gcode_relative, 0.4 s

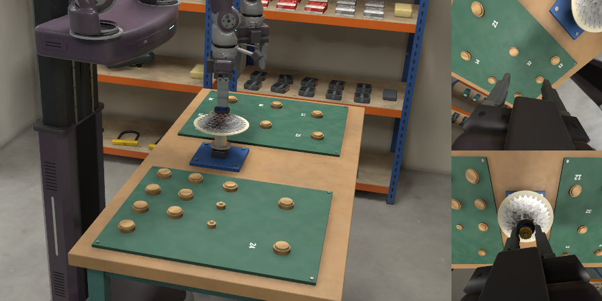R 342 -20 168, 0 0 -100, -28 96 0, 34. L 345 217 197, 1 0 -100, -83 -56 -1, 67. Base. Camera 863 -1600 793, -28 86 -42, 95 32 4

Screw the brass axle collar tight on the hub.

T1 G91 G1 X0.2 Y-0.6 Z-0.1 A0.0 B0.0 C0.0 S10.8
T2 G91 G1 X0.2 Y-0.5 Z0.0
